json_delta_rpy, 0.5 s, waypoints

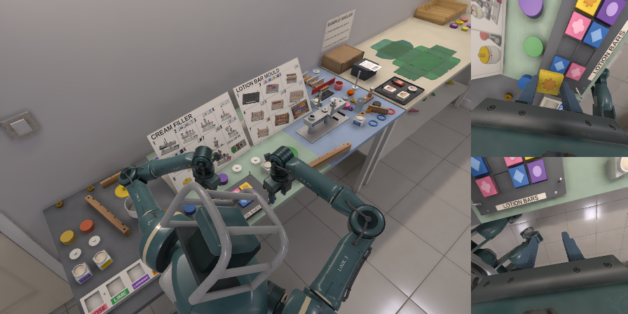R 419 23 167, 0 0 -100, 94 -33 0, 48. L 328 277 119, 0 1 -100, -19 -98 -1, 43. Base. Camera -161 -218 1056, 55 40 -73, 54 -84 -5

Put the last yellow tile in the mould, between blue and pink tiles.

{"right": {"position": {"x": -0.1, "y": -0.1, "z": 0.0}}, "left": {"position": {"x": 39.5, "y": -82.8, "z": -39.8}, "rotation": {"roll": -0.6, "pitch": -0.2, "yaw": -8.4}, "grip": 0.31}, "base": {"forward": 0.1, "left": -0.2, "turn_left": 0.0}}
